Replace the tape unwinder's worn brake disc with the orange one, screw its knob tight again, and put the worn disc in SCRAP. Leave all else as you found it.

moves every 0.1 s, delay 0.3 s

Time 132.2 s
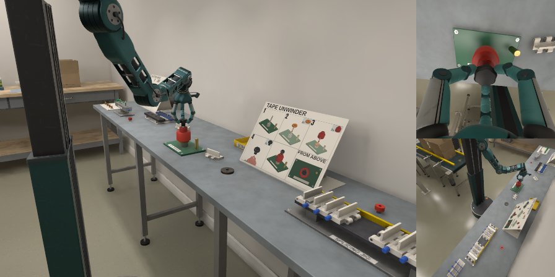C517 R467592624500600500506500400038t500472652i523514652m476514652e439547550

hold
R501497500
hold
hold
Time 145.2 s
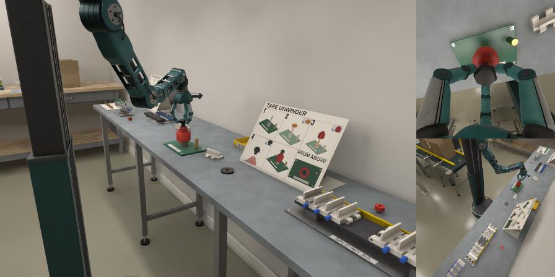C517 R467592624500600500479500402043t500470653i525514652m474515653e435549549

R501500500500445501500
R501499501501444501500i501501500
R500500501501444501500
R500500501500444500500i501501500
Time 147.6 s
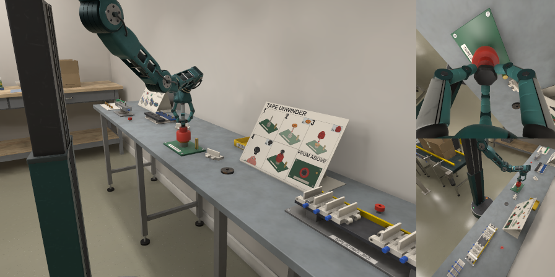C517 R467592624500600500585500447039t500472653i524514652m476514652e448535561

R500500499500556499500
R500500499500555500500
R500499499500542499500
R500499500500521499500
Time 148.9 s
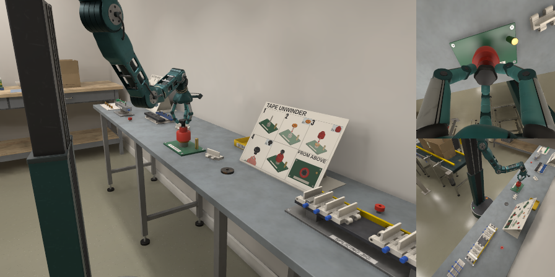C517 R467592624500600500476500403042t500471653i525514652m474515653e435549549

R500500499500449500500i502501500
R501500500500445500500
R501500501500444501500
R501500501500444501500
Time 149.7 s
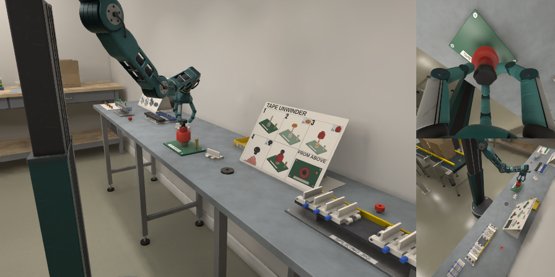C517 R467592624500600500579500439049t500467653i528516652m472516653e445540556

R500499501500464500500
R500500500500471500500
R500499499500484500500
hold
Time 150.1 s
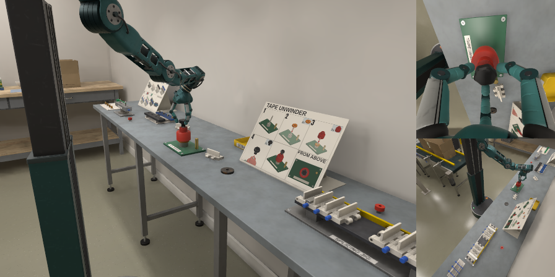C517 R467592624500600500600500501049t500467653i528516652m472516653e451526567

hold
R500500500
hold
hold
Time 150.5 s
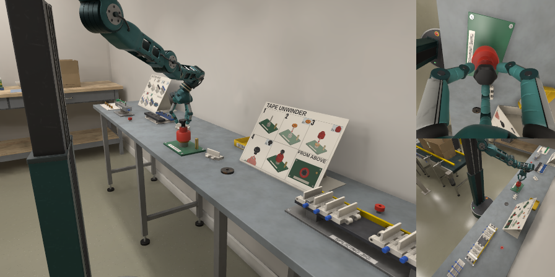C517 R467592624500600500598500521049t500467653i528516652m472516653e453516573

R500500500500501500500t500505500i496498500m505497500
R500500500500502500500t500506500
R500500500500504500500t500506500i496498500m505497500
R500500500500509500500t500500499i496498500m501500499
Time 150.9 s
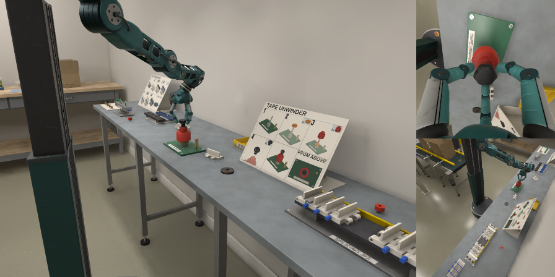C517 R467592624500600500598500521048t500468653i528516652m472516653e453516573

R500501500500522500500t500505498i496497498m506496497
R500501500500535500500t500511496i489494495m513492494
R500500500500545500500t500516495i484491493m519489492
R500500499500551500500t500516494i483490492m520488491
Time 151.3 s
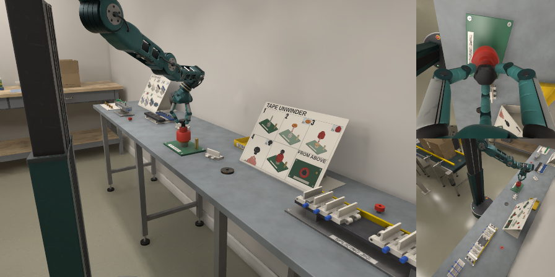C517 R467592624500600500599500511042t500470653i525514653m474515653e452519571

R500500499501555500500
R500500500501556500500m519489491
R500500500500556500500
R500500500500556500500
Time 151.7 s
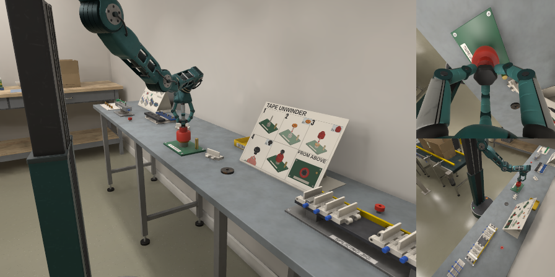C517 R467592624500600499586500449039t500472652i524514652m476514652e448534561

R500500500500555499500
R500500500500555499500
R500500500500544500500
R500499500500523500500
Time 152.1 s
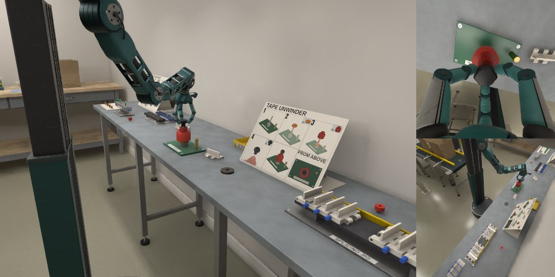C517 R467592624499600500523500403039t500472652i524514652m476514652e441546551

Rt500513495i486492494m516490493
Rt500511496i489494495m513492494
R500499500500500500500i488493495m514491494
Rm514491494
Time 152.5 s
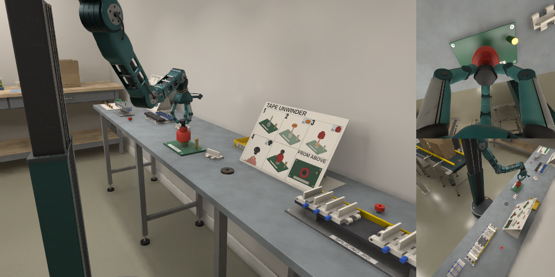C517 R467592624499600500475500403039t500472652i524514652m476514652e435549549

Rt500513495i486492494m516490493
Rt500507498i493496497m508495497
R500500500500499500500t500499500i500500501m500500501
R500500500500497500500i501500500m499500500
R500500500500494500500t500498500i501501500m499501500
R500500500500483500500t500498499i502501499m498501499
R500500500500464500500t500498500i502501500
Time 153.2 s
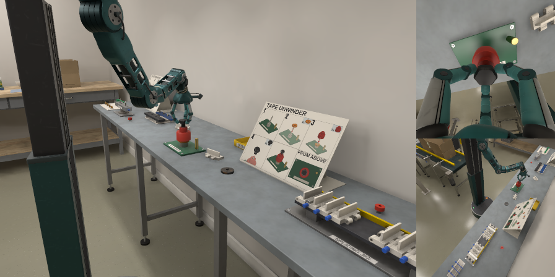C517 R467592624500600500476500403042t500471653i525515653m474515653e435549549

R500500500500450500500t500498500i502501500m498501500
R501500500500445500500
R501500500500445500500t500499500
R500500500500444501500t500499500
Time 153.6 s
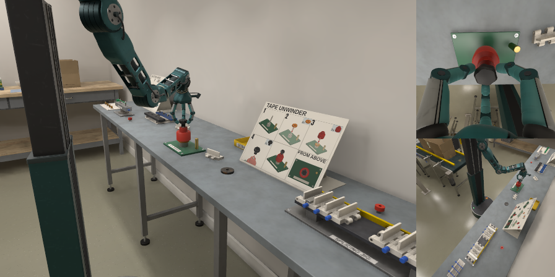C517 R467592624500600500510500401046t500469652i527516652m473516652e437548549

R500500500500444501500
R500500501500444501500
R500499501500450501500
R500499501500458501500
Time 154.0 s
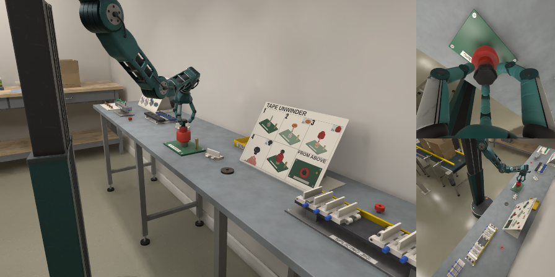C517 R467592624500600500578500437048t500467652i528516652m472516653e445541556

R500500500500465500500
R500499500500470500500
R500499499500482500500
R500499500500493500500
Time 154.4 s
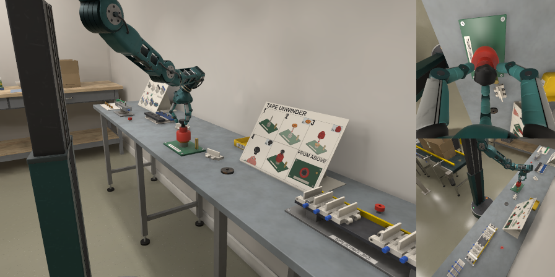C517 R467592625500600500600500499049t500467653i528516652m472516653e451526567

hold
hold
R500500499
hold
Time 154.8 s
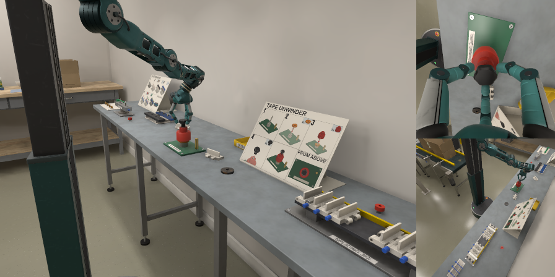C517 R467592625500600500598500522049t500467653i528516652m472516653e453515573

hold
R500500500500501500500t500503500i498499500m503498500
R500500500500502500500t500505500i496498500m505497500
R500500500500504500500t500505500
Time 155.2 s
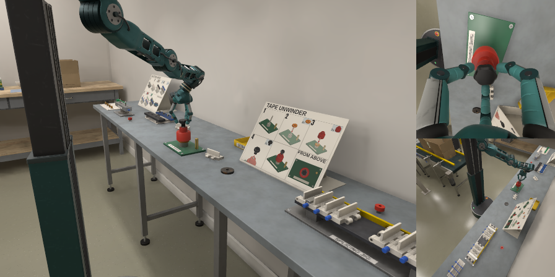C517 R467592624500600500598500521049t500467653i528516652m472516653e453515573

R500500500500509500500t500505500i496498500m502499500
R500501500500522500500t500501500i499500500m502499499
R500501500500536500500t500506497i493496497m509495496
R500501499500545500500t500512495i486492494m516491493
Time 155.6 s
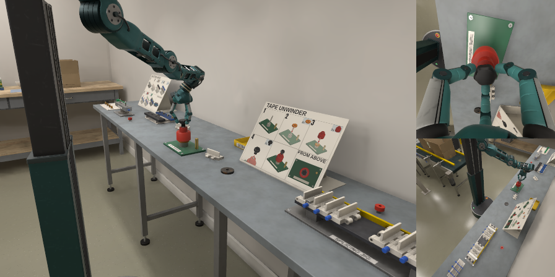C517 R467592624500600500599500517042t500470653i526515652m475515653e453517573

R500500499500551500500t500516494i482490492m520488491
R500500500500555500500
R500500500501556500500
R499500500501556499500
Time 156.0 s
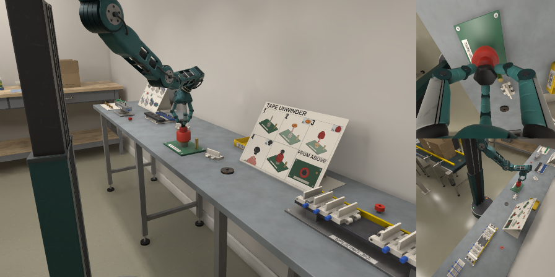C517 R467592624500600499594500466040t500471652i524514652m476514652e450530564

R499500500500555499500
R499500500500555500500
R500500500500556500500
R500500500500544500500
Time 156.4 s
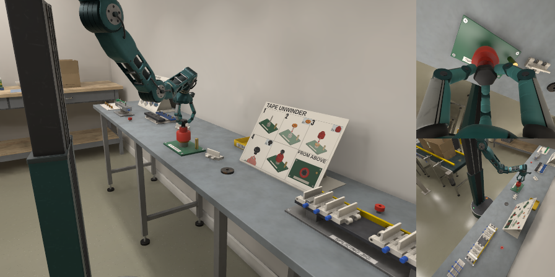C517 R467592624500600500542500409039t500472652i524514652m476514652e443544553

R500500501500523499500
hold
hold
hold
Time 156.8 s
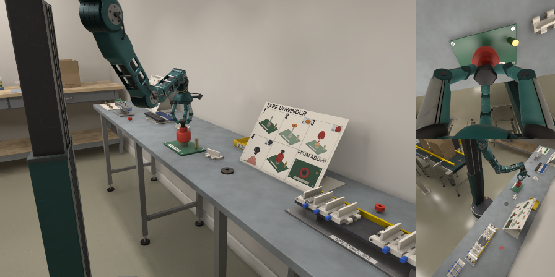C517 R467592624499600500476500403039t500472652i524514652m476514652e436549549

R500499500500499500500t500507498i491495497m510494497
R500500500500497500500t500499500i499500500m501500500
R500500500500495500500i501500500m499500500
R500500500500490500500t500499500i501501500m499501500
R500500500499474500500t500498500i501501500m499501500
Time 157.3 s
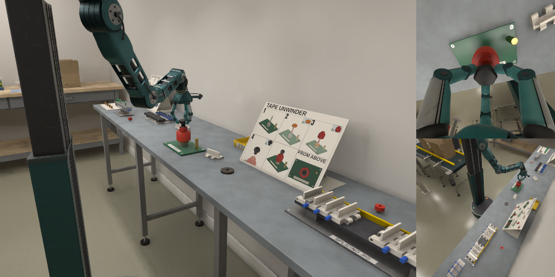C517 R467592624500600500475500403039t500472652i524514652m476514652e435549549

R500501500499456500500t500497500i502501500m498501500
R500500500500447501500
R500500500500444501500
R501499500501444501500i501501500m499501500
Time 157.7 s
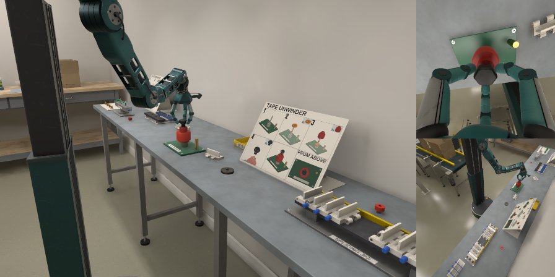C517 R467592624500600500492500400044t500469653i526515652m474515653e436548549

R501500500501444501500
R501500501500445501500
R500499501500446500500
R499499501500454500500
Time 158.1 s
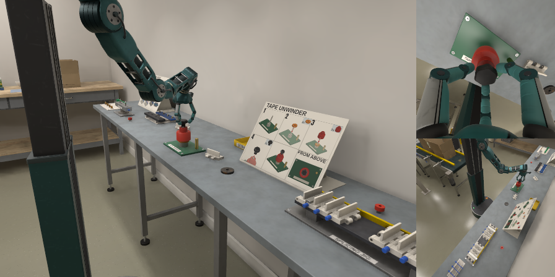C517 R467592624500600500564499423048t500467653i527516653m472516653e444542555

R499500500500462500500
R500500500500467500500
R500499500500475500500
hold
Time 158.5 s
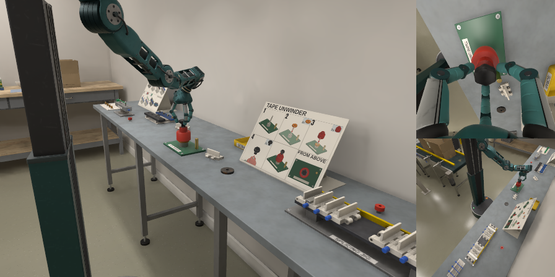C517 R467592624500600500599500487049t500467653i528516653m472516653e450528565

R500500499499497500500
hold
hold
Rt500501500i499500500m502499500
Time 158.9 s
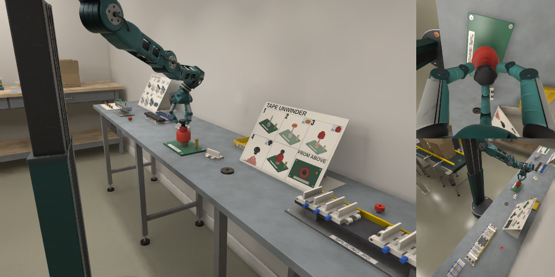C517 R467592625500600500598500521049t500467653i528516653m472516653e453516573

R500500500500501500500t500505500i495497500m505497500
R500500500500502500500
R500500500500505500500t500505500m505497500
R500500500500509500500t500503499i497498499m504497498
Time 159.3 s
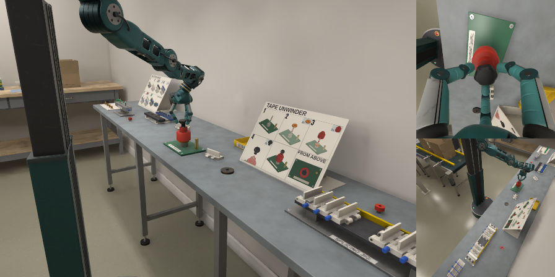C517 R467592624500600500598500521048t500468653i528516653m472516653e453515573

R500500500500522500500t500508497i490494496m511493495
R500500500501535500500t500513494i483490492m518490491
R500500500501545500500t500515494i482489491m520489490
R500500500500551500500m519489491
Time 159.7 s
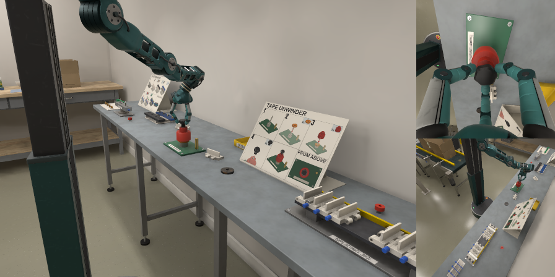C517 R467592624500600499599500512042t500471653i525514653m475515653e452519572

R500500500500555500500
R500500499500556500500i483490492
R500499499500556500500
R500499500500555500500
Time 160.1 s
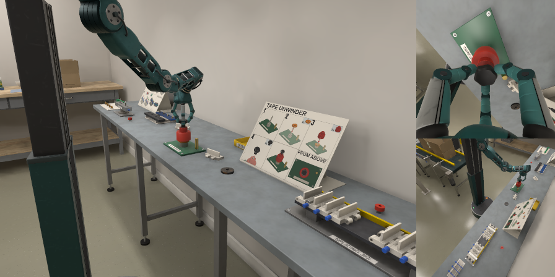C517 R467592624500600499586500449039t500472652i524514652m476514652e448535561

R500500499500555499500
R499499499500556499500
R499499500500544499500
R500499500501523500500
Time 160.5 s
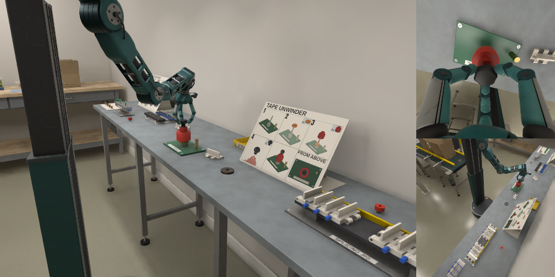C517 R467592624499600499524500403039t500472652i524514652m476514652e441546551

R500499500
hold
hold
R500499500499499500500t500507498i491495497m510494497
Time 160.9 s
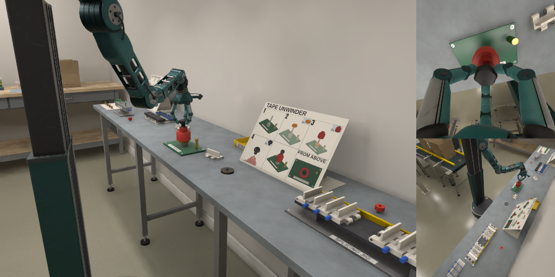C517 R467592624499600501474501403039t500472652i524514652m476514652e435549549

R500499500499498500500t500499500i499500500m501500500
R500499500500495500500i501500500m499500500
R500500500500490500500t500498500i501501500m499501500
R500500499500474500500i501501499m499501499
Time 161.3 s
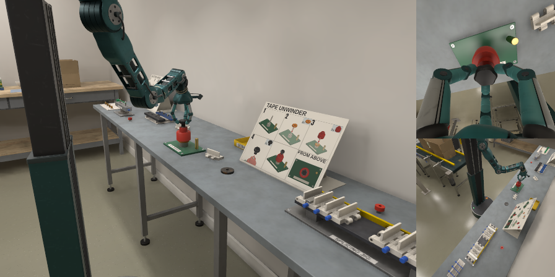C517 R467592624500600500475500403040t500472652i524514652m475514653e435549549

R500500499500457500500t500497500i502501500m498501500
R500500500500447500500m498501500
R500501500500445500500m498501500
R501500501500445501500i501501500
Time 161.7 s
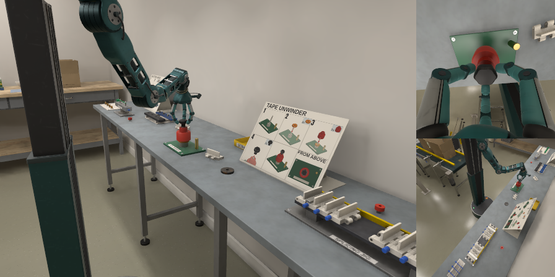C517 R467592624500600500501500400044t500469652i526515652m474515653e437548549

R501500501500445501500
R501499501500445501500
R500500500500446500500
R500499500500453500500
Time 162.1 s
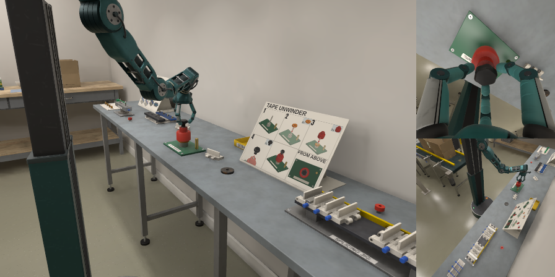C517 R467592624500600500571500429048t500467652i528516653m472516653e444542555

R499499500500460501500
R500499500500465501500
R500499500500477500500
hold
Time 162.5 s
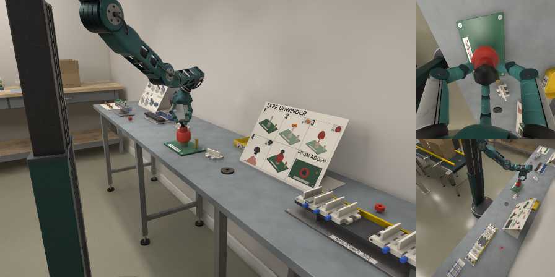C517 R467592624500600500600500493049t500467652i528516652m472516653e450528565

hold
R500500500500500500500
hold
hold
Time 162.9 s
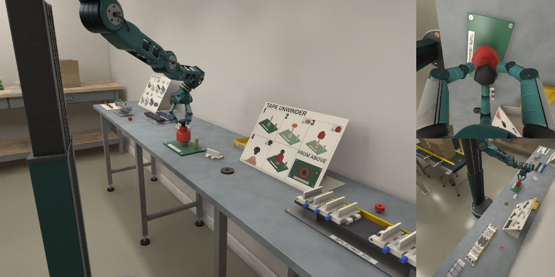C517 R467592624500600500598500520049t500467652i528516652m472516653e453517572

R500500499500501500500t500502500i498499500m502499500
R500500499500502500500t500505500i496497500m505497500
R500500499500505500500
R500500500500509500500t500505500i496497500m505497500
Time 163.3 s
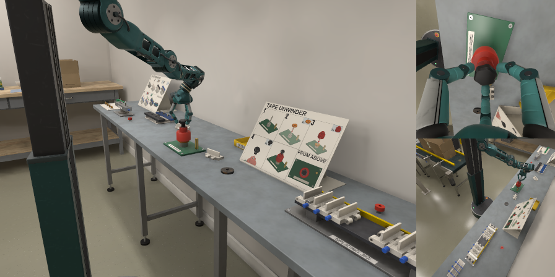C517 R467592625500600500598500520049t500467652i528516652m472516653e453516573

R500501500500522500500t500501499i498499499m502499499
R500501500500536500500t500506498i492495497m509495497
R500501500500547500500t500512496i485492494m515491493
R500500500500552500500t500515495i482490492m519489491
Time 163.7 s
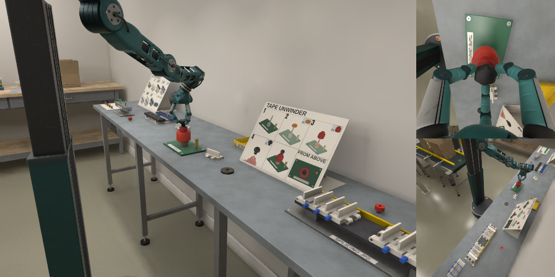C517 R467592624500600500600500510042t500471653i525515653m474515653e452520571

R500500500500555500500
R500500500501555500500
R500500500501555500500
R500500500500555500500
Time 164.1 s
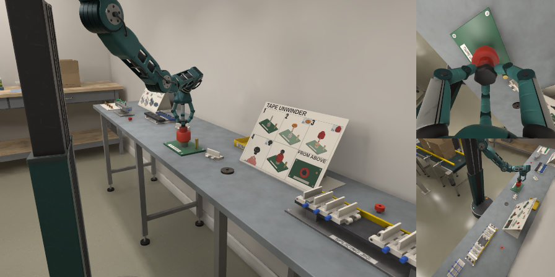C517 R467592624500600499584500446039t500472652i524514652m476514652e448535560

R500500500500555500500
R500500500500555499500
R500500500500542499500
R500500500500521500500
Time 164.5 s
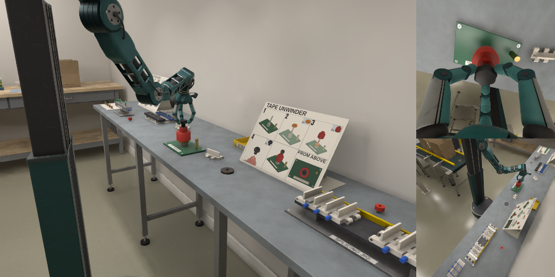C517 R467592624499600500521500402039t500472652i524514652m476514652e441546551

hold
R500500500500500500500
Rt500513495m517490492
Rt500506498i492495497m508495497
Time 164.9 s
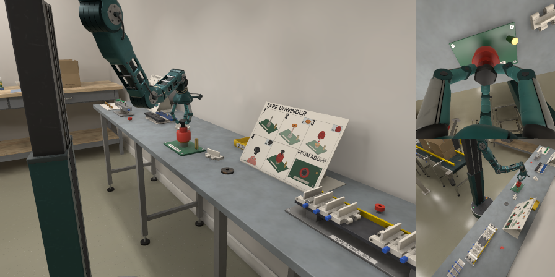C517 R467592624500600500474500403039t500472652i524514652m476514652e435549549

R500500500500498500500t500499500i500500501m500500501
R500500500500496500500i501500500m499500500
R500500500500494500500t500499500i501501500m499501500
R500500500499482500500t500498500i501501499m498501499
R500500500499463500500t500497500i502501500m498501500
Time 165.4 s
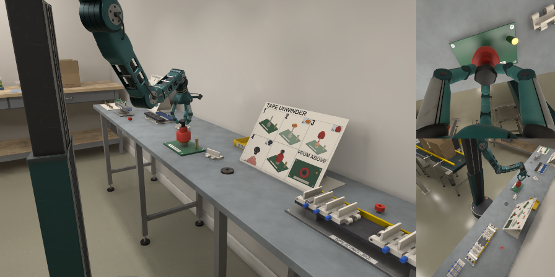C517 R467592624500600500475500403041t500471652i525514653m475514653e435549549

R500500500500449500500i502501500m498501500
R501500500501445501500i502501500
R501500500500445501500
R501500500500445501500
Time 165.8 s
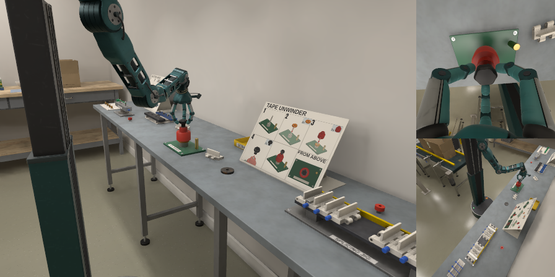C517 R467592624500600499502499400046t500469653i527515652m473516653e437548550

R500500501500445500500
R500499501501445501500
R500499501500450501500
R500499500500457501500
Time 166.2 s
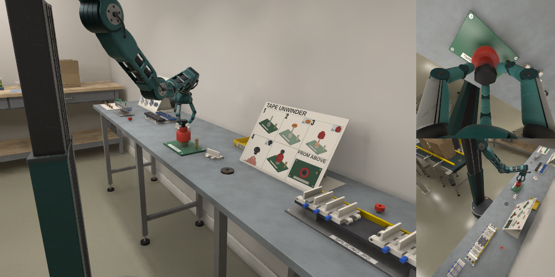C517 R467593624500600499572499431049t500467653i528516652m472516653e445540556

R500500500500463500500
R500499500500472500500
R500499500500486500500
R499500499500496500500
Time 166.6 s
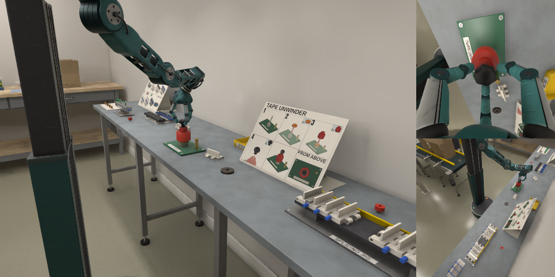C517 R467592624500600500600500494049t500467653i528516652m472516653e451526567

hold
hold
hold
R501499501500501500500t500505500i496497500m505497500
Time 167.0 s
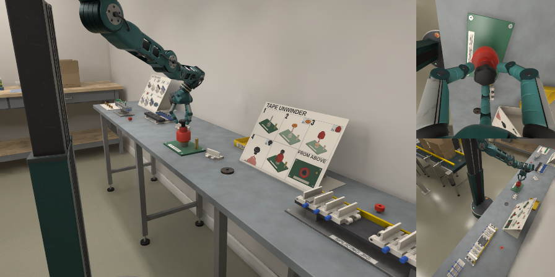C517 R467592624500600500598500520049t500467653i528516652m472516653e453517573

R501499501500502500500
R500500501500505500500t500505500i496497500m505497500
R500501500500509500500t500500499i496497500m501500500
R500501500500522500500t500506498i494496498m508495497
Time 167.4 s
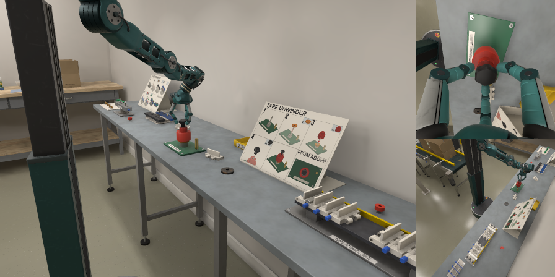C517 R467592624500600500598500519047t500468653i528516652m473516653e453517572

R500501500500535500500t500511496i488493495m515491494
R500501499500545500500t500516494i483490491m521488490
R500500499500551500500
R500500499500554500500i484491492
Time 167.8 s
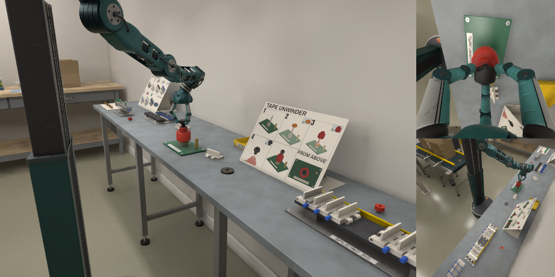C517 R467592625500600500600500504042t500470652i524514653m474515653e452522569

R499500499500555500500m519489491
R499500500500555499500
R499500500500555499500
R499500500500555500500
